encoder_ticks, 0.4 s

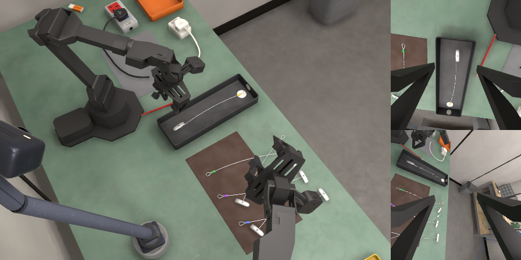R joints 56 -5 91 11 33 112, 329 -37 361, 41 79 -46, 68 7 73, 66. L joints 41 -22 125 4 77 48, 230 307 158, -4 -5 -100, -14 99 -4, 66. Camera 28 -349 1217, 18 45 -87, 89 -46 -5
2682,1986,3084,2178,2418,3321,66,2509,1798,3469,2093,2924,2590,66

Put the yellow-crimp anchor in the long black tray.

done
